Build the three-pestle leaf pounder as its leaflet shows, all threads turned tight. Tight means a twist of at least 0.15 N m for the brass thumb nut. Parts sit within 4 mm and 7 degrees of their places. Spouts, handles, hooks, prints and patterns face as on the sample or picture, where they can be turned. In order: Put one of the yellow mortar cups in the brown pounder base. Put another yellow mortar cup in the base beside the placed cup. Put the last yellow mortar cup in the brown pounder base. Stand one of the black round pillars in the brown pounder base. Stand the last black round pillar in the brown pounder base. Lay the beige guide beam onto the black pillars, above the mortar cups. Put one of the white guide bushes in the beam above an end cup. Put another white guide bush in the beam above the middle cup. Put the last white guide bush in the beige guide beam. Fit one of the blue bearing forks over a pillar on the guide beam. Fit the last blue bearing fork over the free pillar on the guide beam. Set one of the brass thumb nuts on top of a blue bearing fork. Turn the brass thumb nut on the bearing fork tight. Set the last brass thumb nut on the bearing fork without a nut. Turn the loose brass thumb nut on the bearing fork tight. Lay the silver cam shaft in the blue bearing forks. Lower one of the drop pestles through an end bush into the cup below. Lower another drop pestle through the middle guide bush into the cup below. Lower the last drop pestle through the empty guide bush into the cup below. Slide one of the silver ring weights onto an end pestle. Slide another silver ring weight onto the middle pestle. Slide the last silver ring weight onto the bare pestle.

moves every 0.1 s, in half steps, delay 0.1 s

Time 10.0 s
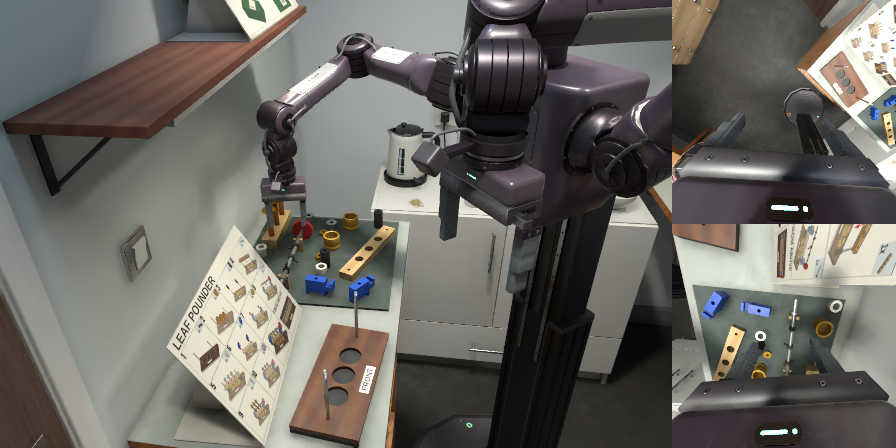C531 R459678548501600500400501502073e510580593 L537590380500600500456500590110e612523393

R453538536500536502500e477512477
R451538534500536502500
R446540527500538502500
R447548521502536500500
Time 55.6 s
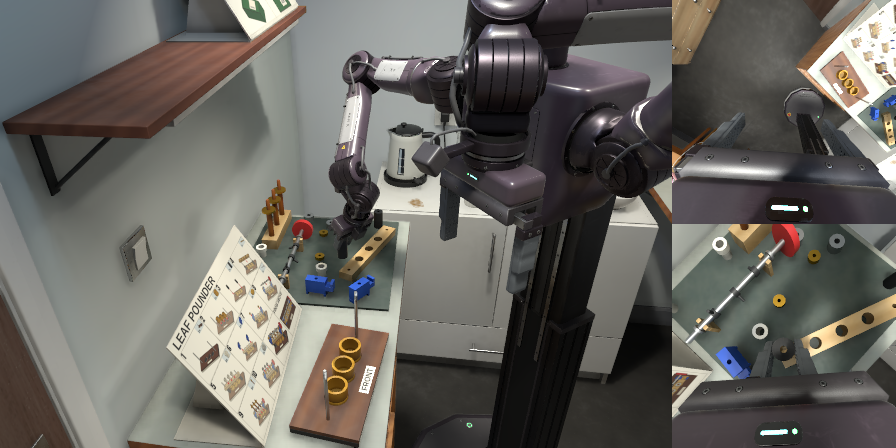C531 R494702558471589535577500564028e514593596 L537590379500600500456500590110e612523393

R498466393500470500500
R501468391500470500500e424514403
R501470391500472500500e421494382
R498468393500472500500e429470371
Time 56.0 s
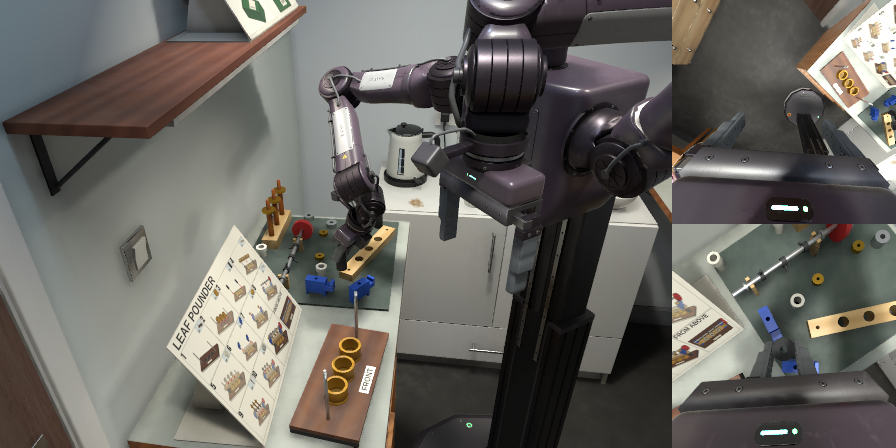C531 R494695534464589527561501580028e499597579 L537590380500600499456501590110e612523393

R499468391500470500500e443456367
R499470391500470500500e460448367
R501470391500470500500e473438369
R501470391500470500500e489434371
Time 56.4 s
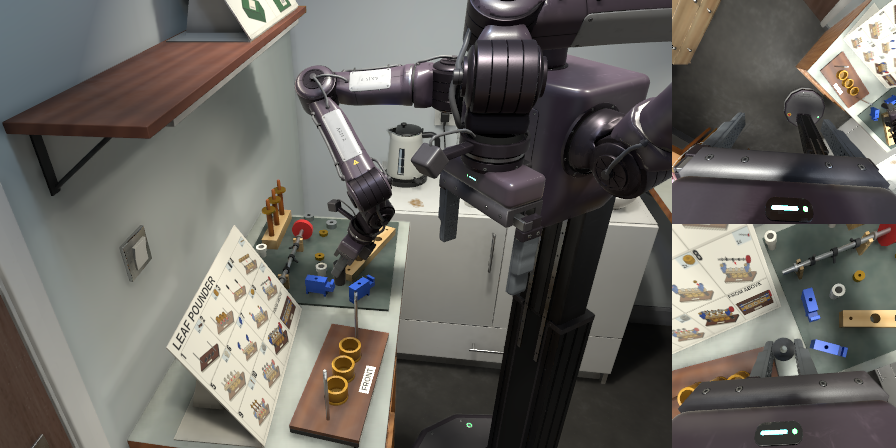C531 R493689510459589518541500591028e486589551 L537590379500600500456500590110e612523393

R501472391500470500500e504438383
R501474391500470500500e513454407
R501474389498470500500
R501474391498470500500
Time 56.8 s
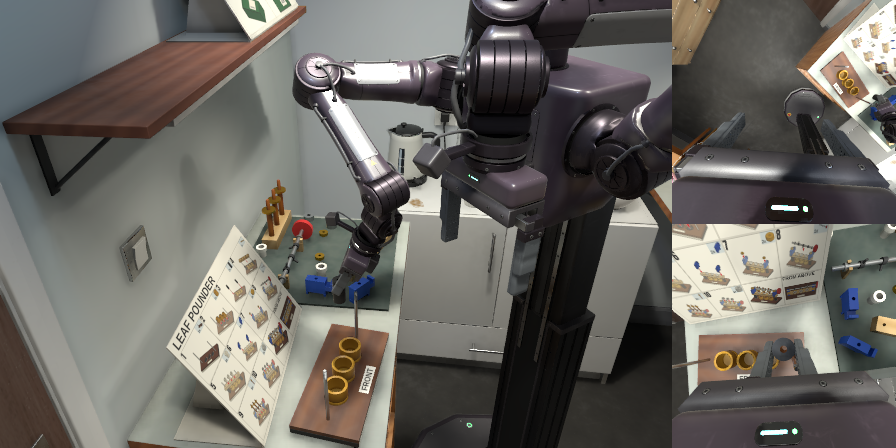C531 R492683485455589509520500598028e486576525 L537590379500600500456500590110e613523393

R498474393498470500500
R498476393498470500500
R499478391498470500500
R500478395500472500500e521490448
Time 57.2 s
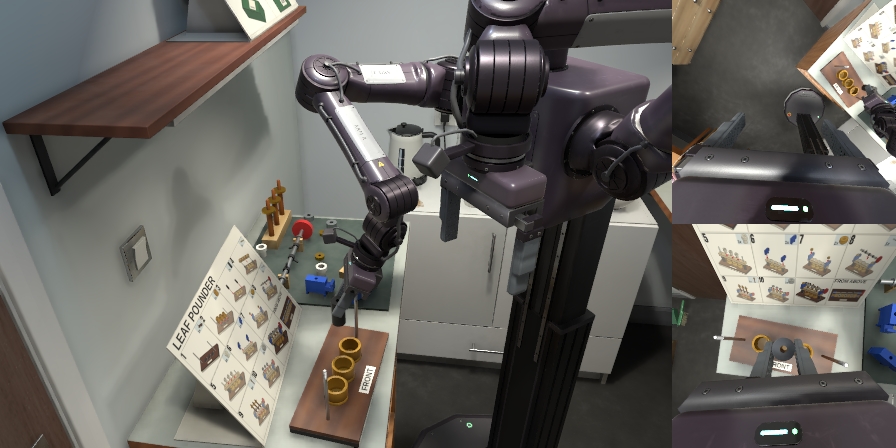C531 R492678461455589498497500600028e490574513 L537590379500600500456500590110e612523394

R501480403500474500500e523490449
R501482417498478500500
R501488434498484500500
R500494454498492500500
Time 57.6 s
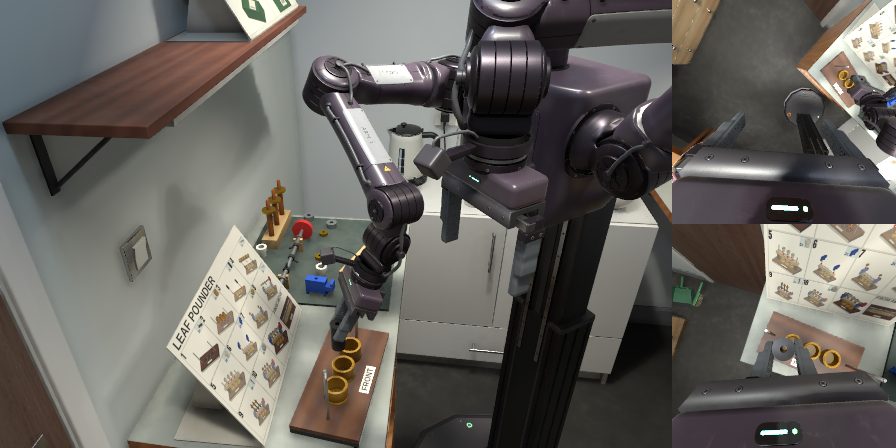C531 R492674440456589491479500598028e494572503 L538590379500600500456500590110e613523393

R500500470498496500500
R500502482
R501504490500498502500
hold
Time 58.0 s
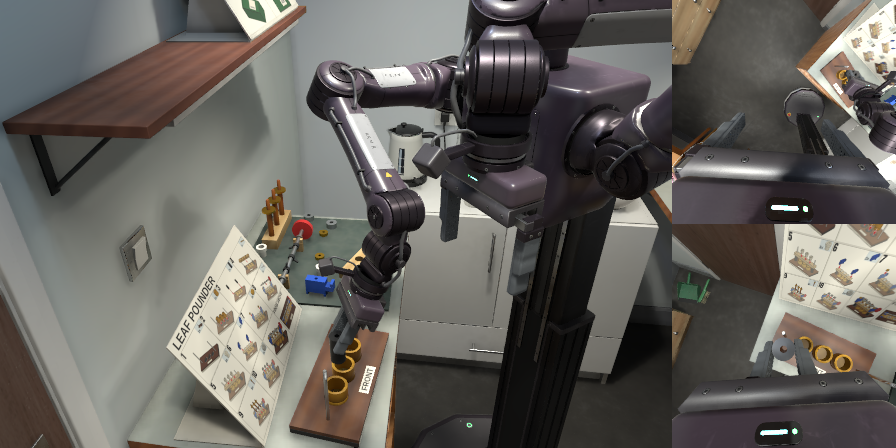C531 R492674433457589489476500597028e496573499 L537590379500600500456500590110e613523393

R502500502
hold
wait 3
R499498506
hold
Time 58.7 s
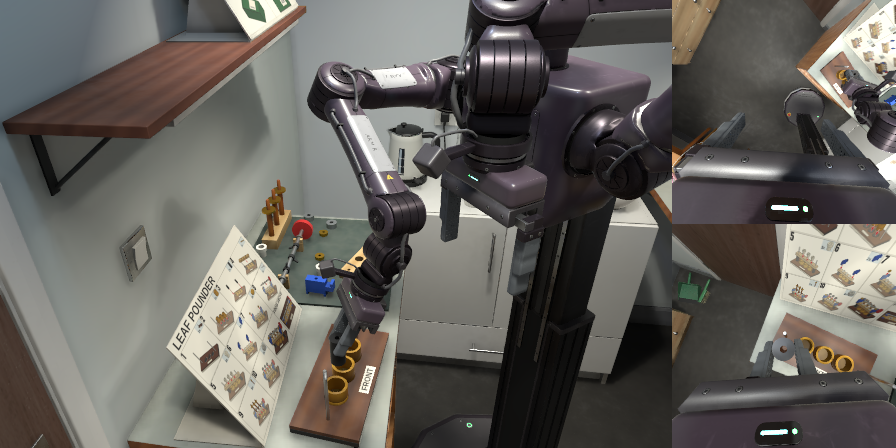C531 R492675433456589489475500597028e497574498 L537590379500600500456500590110e613523393

hold
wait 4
R494500501
R484502500498500500500
R472508498496500499500
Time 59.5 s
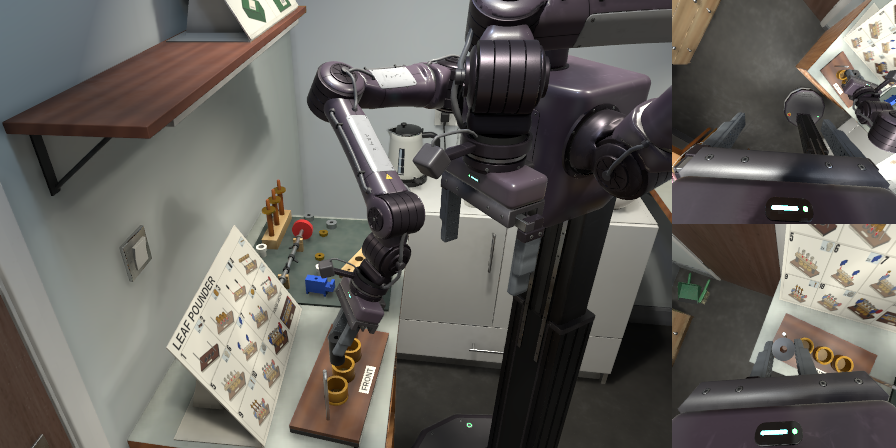C531 R491675433456589489475500597028e497574498 L537590379500600500456500590110e613523393

R468514498494500499500
R480518499
R494518501
R502516502
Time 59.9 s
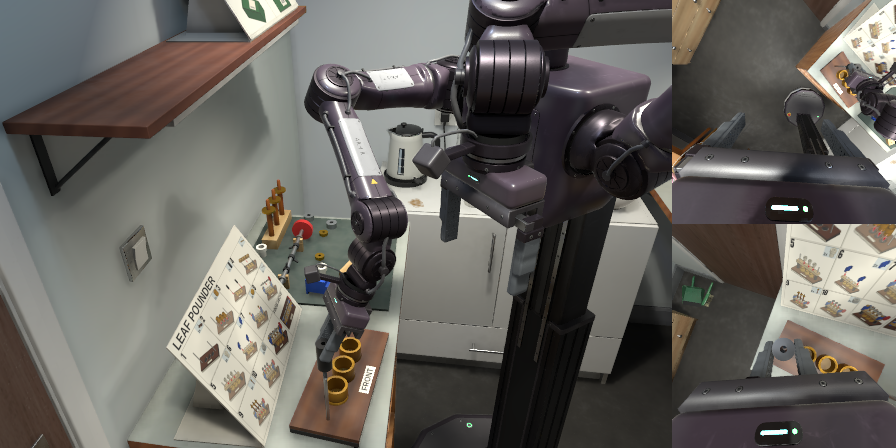C531 R485678432457589486475503597028e495576500 L537590379500600500456500590110e613523393

R504512503
R503514505
R501518506
R499520506
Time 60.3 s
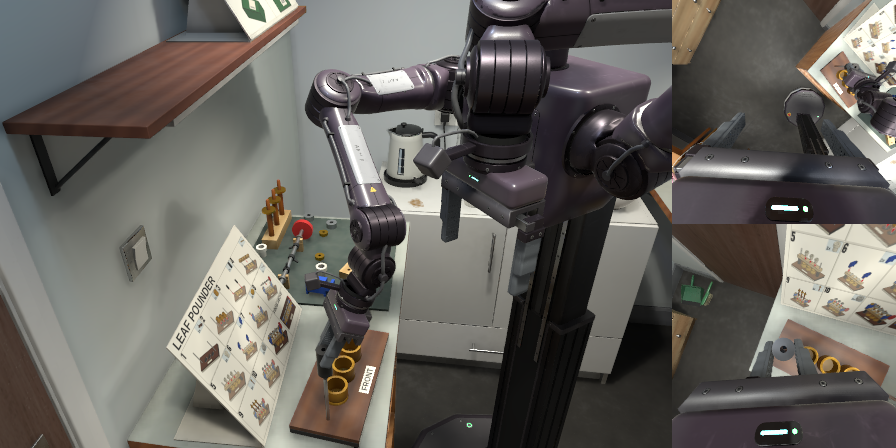C531 R485682432456589486475503597028e495578500 L538590379500600500456500590110e613523393

R499518506
R501514506
R501510506
hold
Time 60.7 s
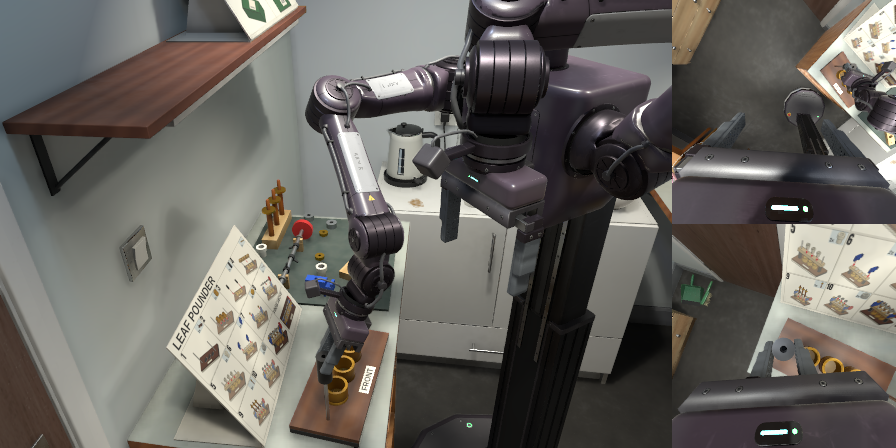C531 R485686432457589485475504597028e495581499 L537590379500600500456500590110e613523393

hold
hold
R501508506502500500500
R501522506504500501500
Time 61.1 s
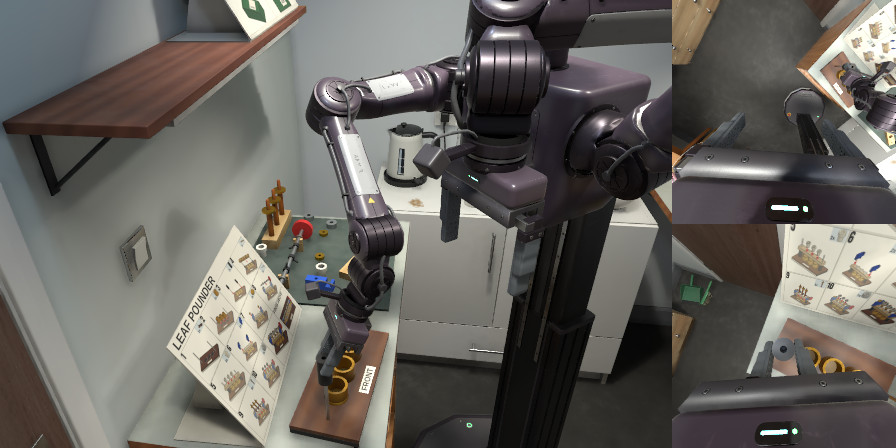C531 R485687432457589485475504597028e495581499 L537590379500600500456500590110e613523393

R501542506506500501500e511526475
R501560506
R501570504
R501572504e511572495
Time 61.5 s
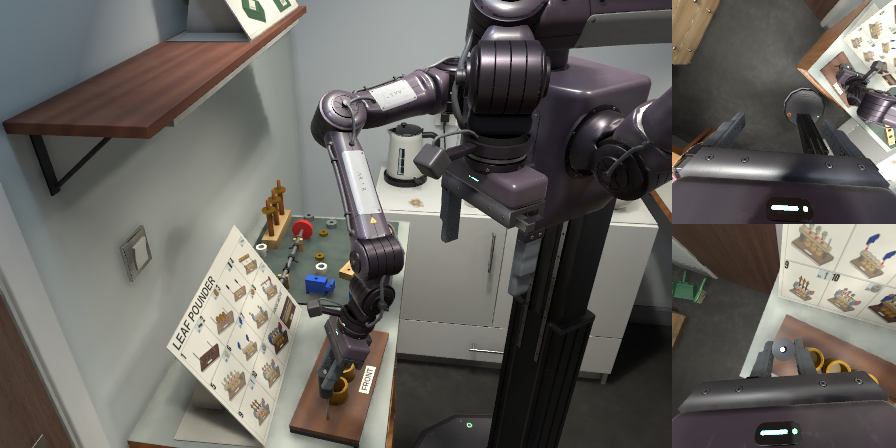C531 R485698431456589488475501597028e497586496 L537590379500600500456500590110e613523393

R501566504e510572501
R501556504500500500500e512562502
R501540504e512546498
R501528504
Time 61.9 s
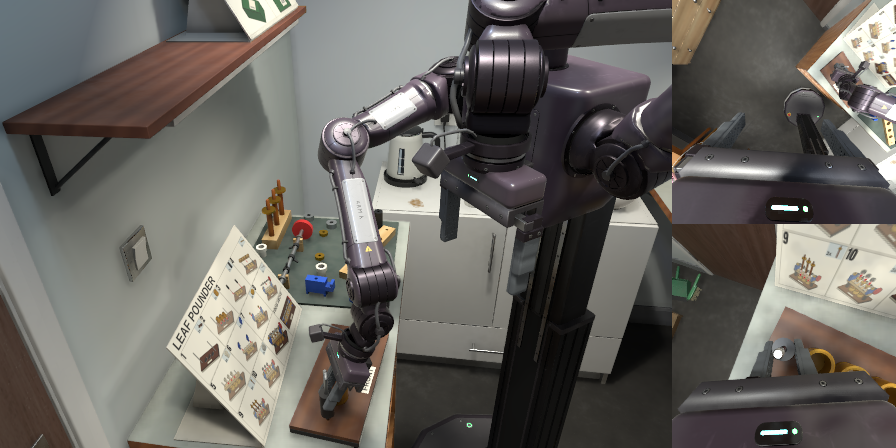C531 R485711431456589488475500597028e499600496 L537590379500600500456500590110e613523393

R501518504
R501510504
hold
hold
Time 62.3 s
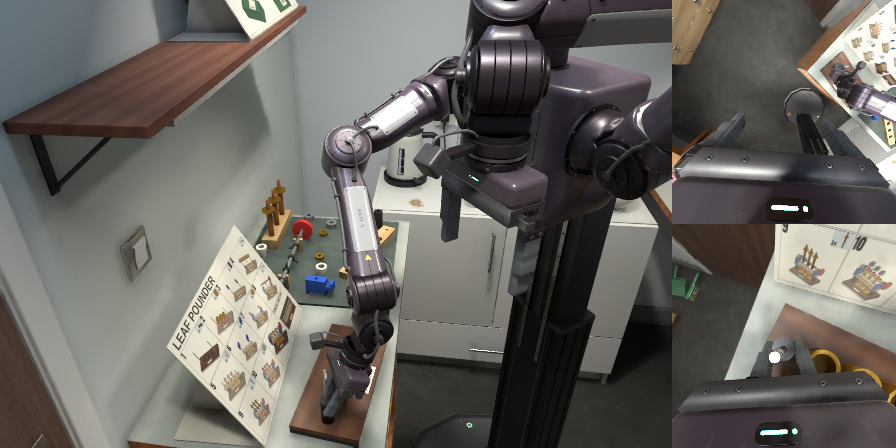C531 R485715431456589488475500597028e501604495 L537590379500600500456500590110e613523393

hold
R501502504500500500513
hold
hold
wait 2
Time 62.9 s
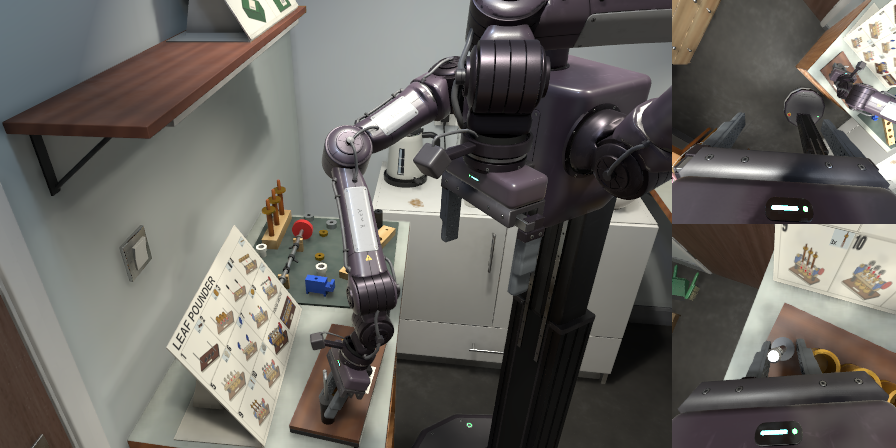C531 R485715432456589488475500597042e501604495 L537590379500600500456500590110e613523393

R502496500
hold
hold
hold
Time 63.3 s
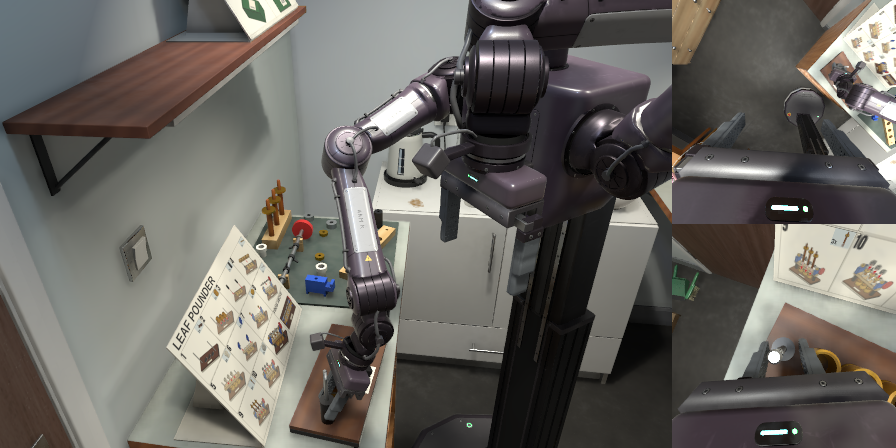C531 R485715431456589488475500597041e501604495 L537590379500600500456500590110e613523393

hold
R501488504500500500510
R501472504
R499448504
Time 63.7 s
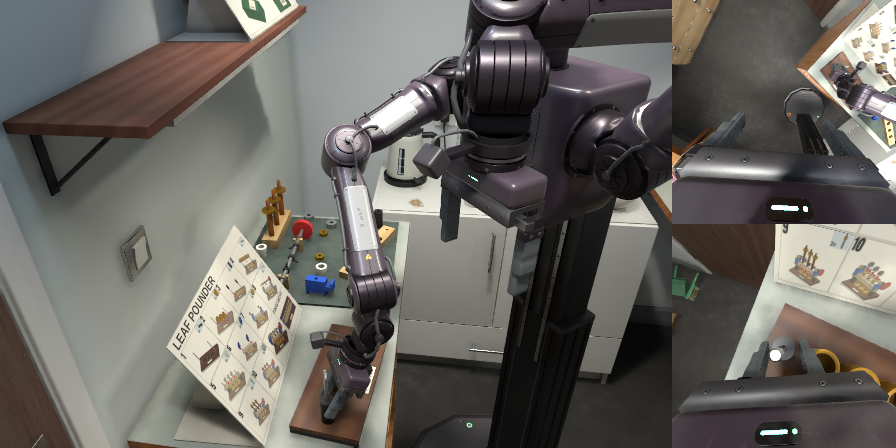C531 R485714431456589488475500597041e500604495 L537590379500600500456500590110e613523393

R499428504
R501408506500502500500
R502398512
R502402529500502500500e478440529
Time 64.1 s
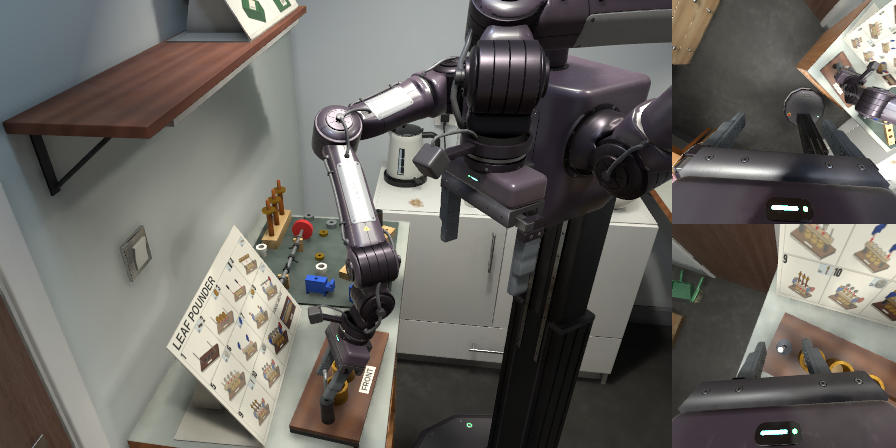C531 R485696432456589488475501597051e496595498 L537590379500600500456500590110e613523393

R503418549500506500500e477446537
R504452577500512500500e477466549
R506488604500520500500
R506506616502524500500
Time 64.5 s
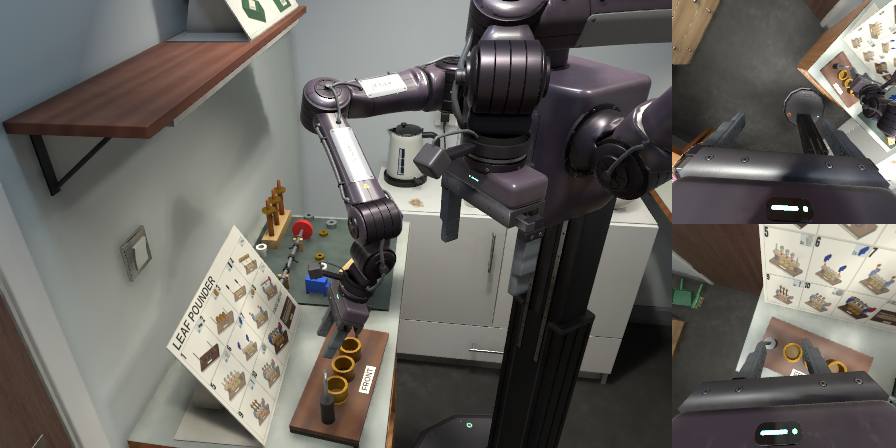C531 R486682445455589491482501598051e491583508 L537590379500600500456500590110e613523393

R509506614502526500500e486490546
R511508614500528500500e490474541
R513508613500528500500
R515508615502528498500
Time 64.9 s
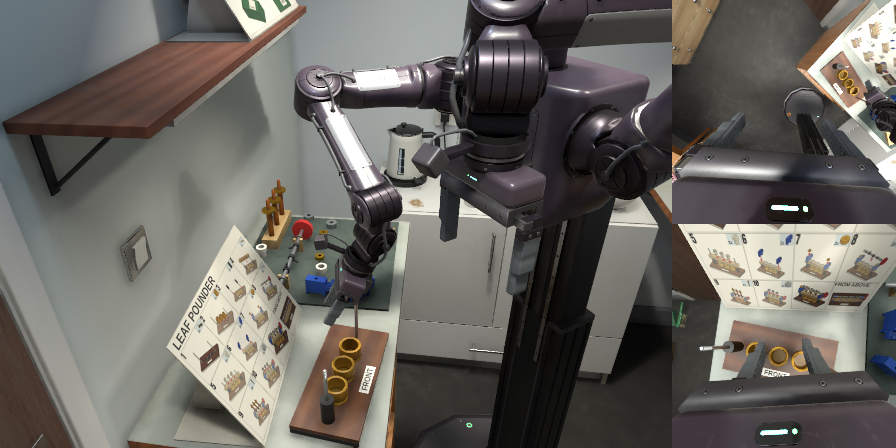C531 R487684470454589500502501600051e487581519 L537590379500600500456500590110e613523393

R515508615502528498500
R515510613500528500500
R515510613500526500500e496502562
R517510613502526500500
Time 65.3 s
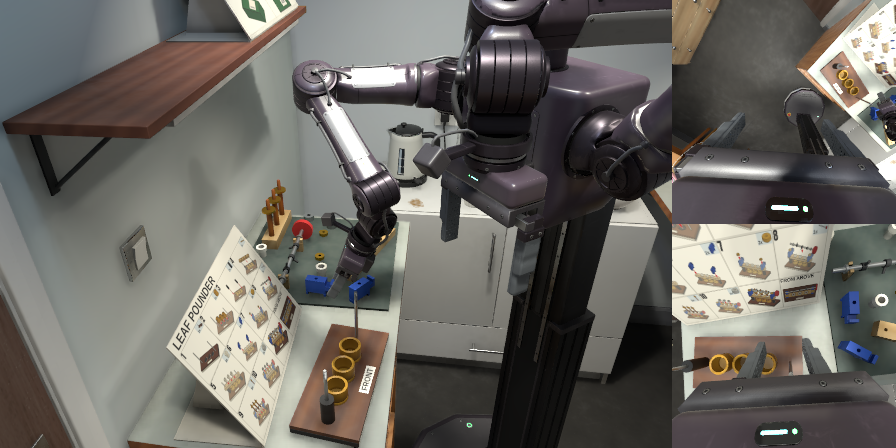C531 R491686494456589510523501597051e485581533 L537590379500600500456500590110e612523393

R519510612502528500500
R521512612500528500500
R521512610500526500500
R523512612500526500500
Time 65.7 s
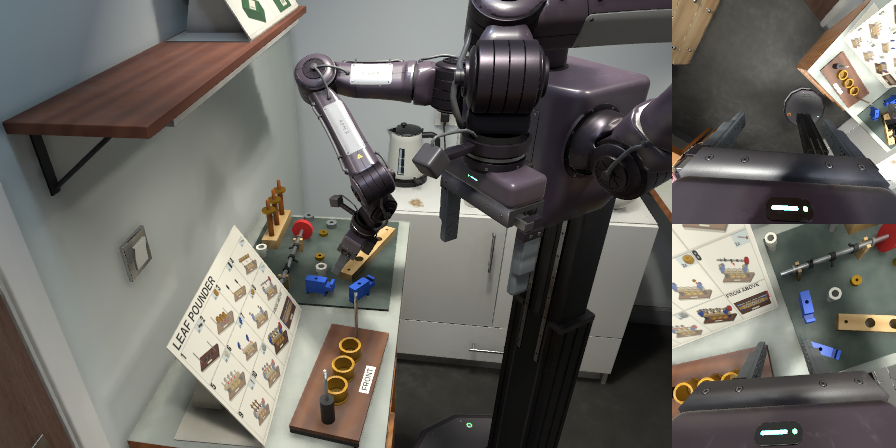C531 R494689519459589519543501590051e486582550 L537590379500600500456500590110e612523393

R523512612500528500500e539510612
R526512608500528500500e563522630
R528512607502526500500e589532643
R526512606502526500500e616524639
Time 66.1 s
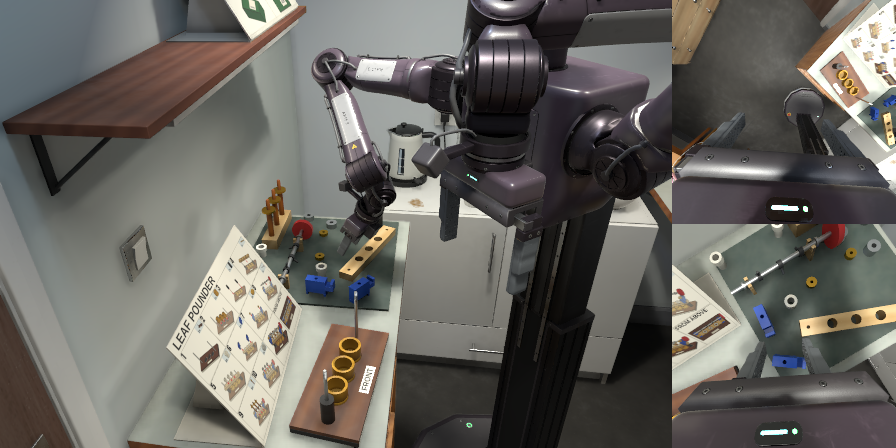C531 R500692543464589527560501580051e496585575 L537590379500600500456500590110e612523393

R526514603500526500500
R529514599500524500500
R531514601500526500500e655486580
R530514603500526500500e624464551
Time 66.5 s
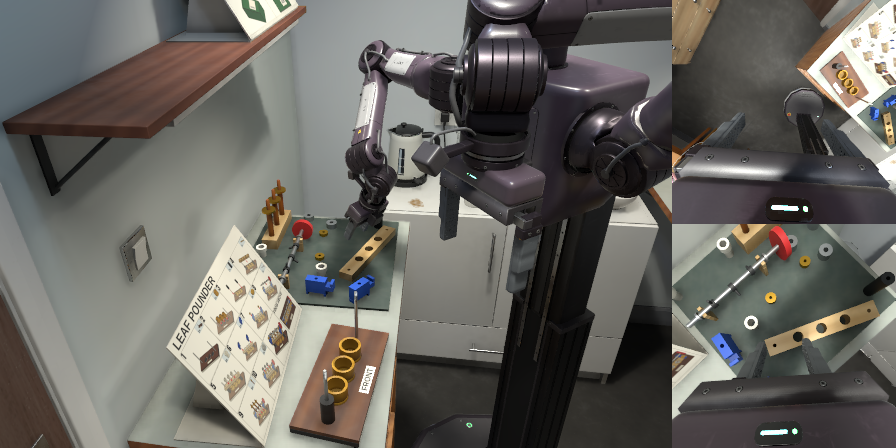C531 R505695565470589533575500566051e526588603 L537590380500600500456500590110e612523393

R532512607502526500500e590448522
R532512605500526502500e571448514
R532514603500526502500e562458506
R534516604500526500500e550472503
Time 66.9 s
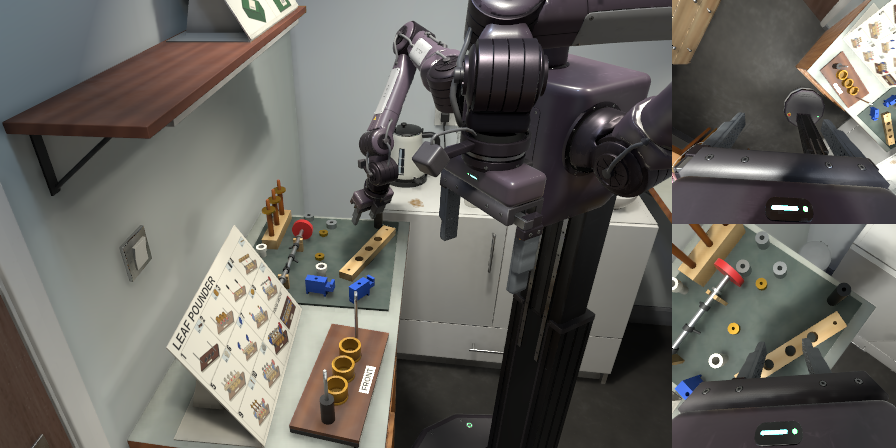C531 R512698589478589539587500550051e548578611 L537590379500600500456500590110e612523393

R537518602500526500500e536480501
R539518600500524500500e528484500
R538516594500522500500e522486499
R533514581500518500500
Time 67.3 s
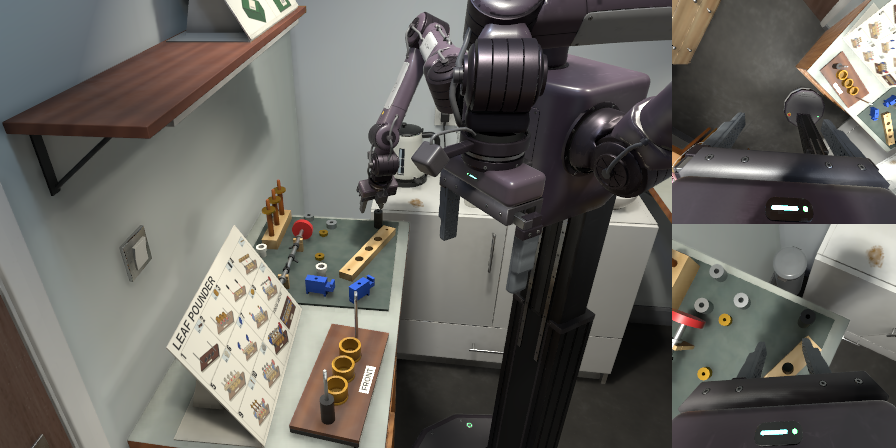C531 R519702612486589543595500532051e557573611 L537590380500600500456500590110e612523393

R526512564500512502500
R520512547500506500500
R514514530500502500500
R508514515500502500500e472506500
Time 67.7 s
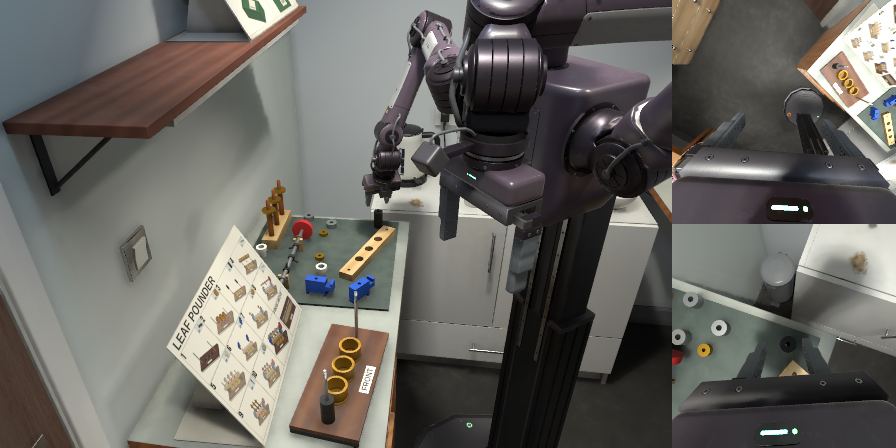C531 R524706625489589543597500525051e559572611 L537590380500600500456500590110e612523393

R505512507e468504500
R504508501e480504499
hold
hold
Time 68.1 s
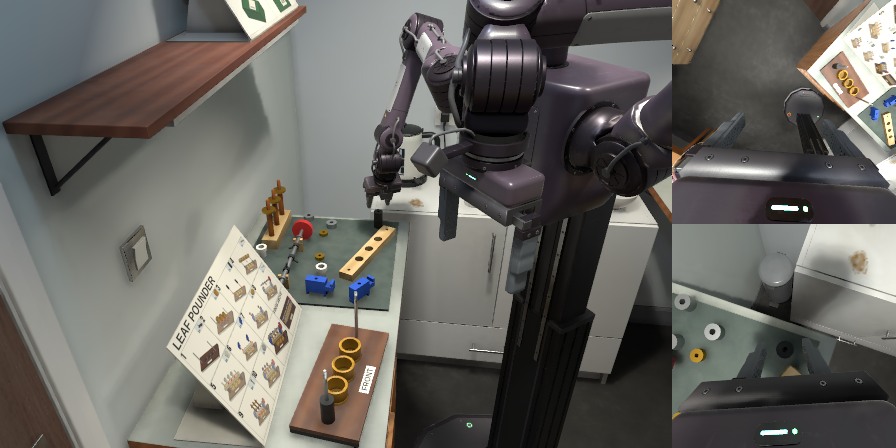C531 R525708627489589544597500524051e554573611 L537590380500600500456500590110e612523393

hold
hold
hold
hold
hold
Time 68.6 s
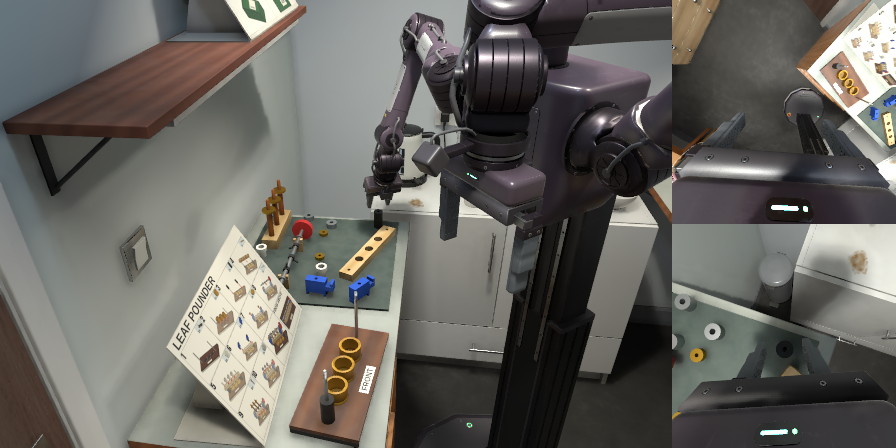C531 R525708627489589544597500524051e554573611 L537590380500600500456500590110e612523393

hold
R503498494
hold
hold
hold
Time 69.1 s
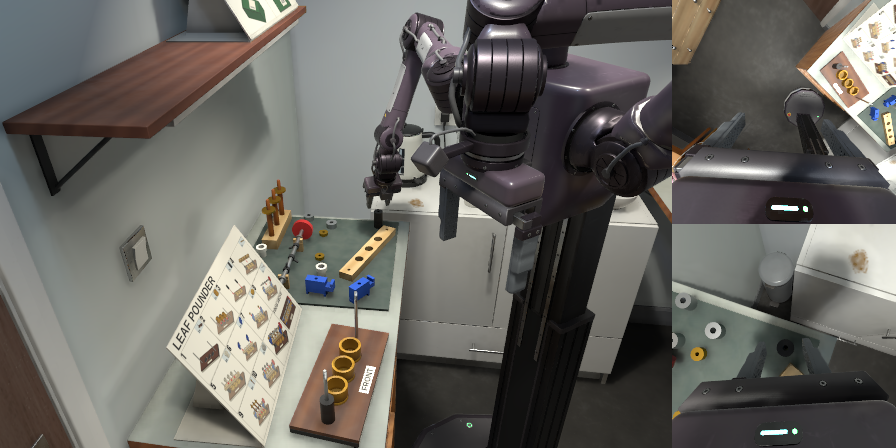C531 R525708626489589544597500524051e554573611 L537590380500600500456500590110e612523393

R504508499
R504518499e466512497
R502530498502498502500e444518494
R502538498e437528491
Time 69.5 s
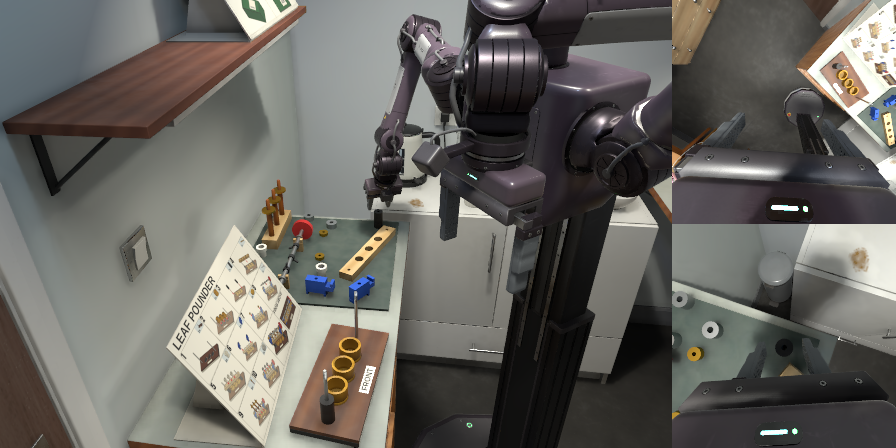C531 R525710626489589544597500524051e550574611 L537590380500600500456500590110e612523393

R502534500e447526491
R502526500e459522490
R504516499e469514492
R505510497
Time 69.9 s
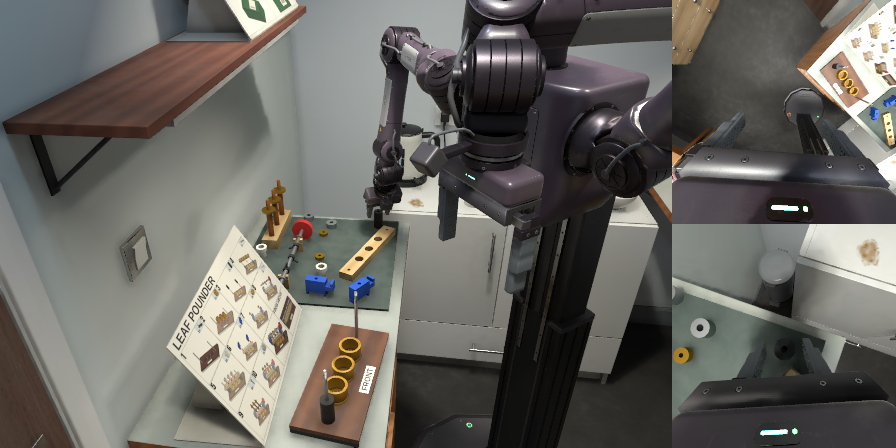C531 R525718626488589544597500525051e539579609 L537590380500600500456500590110e612523393

hold
hold
hold
R502500500500500500473
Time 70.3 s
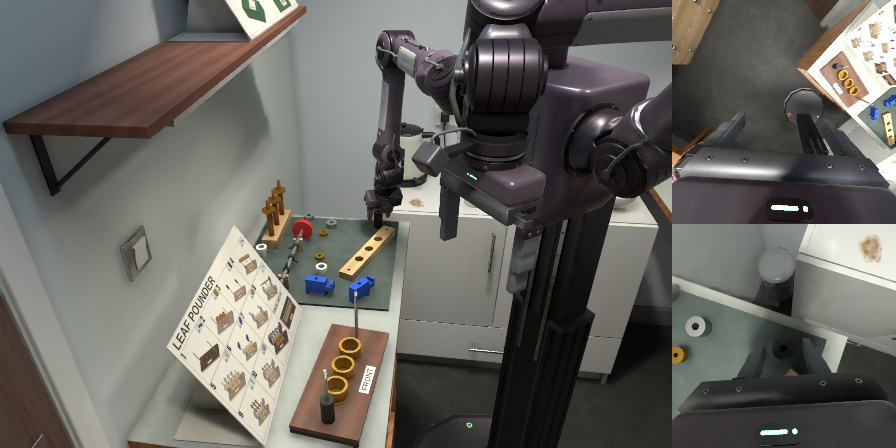C531 R525719626488589544597500525051e536581608 L537590380500600500456500590110e612523393

hold
R502498498
hold
hold
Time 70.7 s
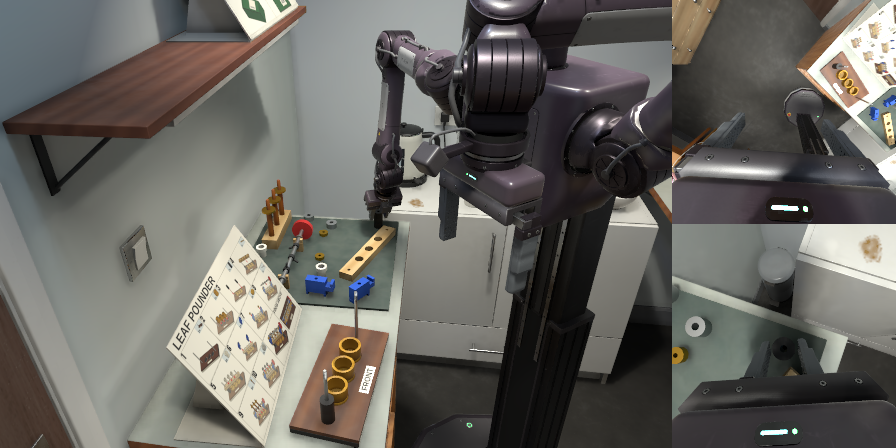C531 R525720626488589544597500525032e536581608 L537590380500600500456500590110e612523393

hold
hold
hold
R502488498
R499474496
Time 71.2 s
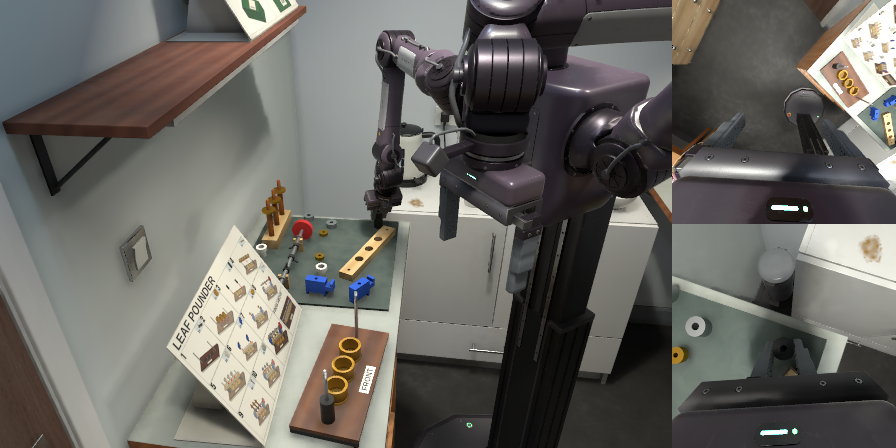C531 R525719626488589544597500525027e536581608 L537590380500600500456500590110e612523393

R487462480e518472502
R471458460e518474502
R456460437
R442464421
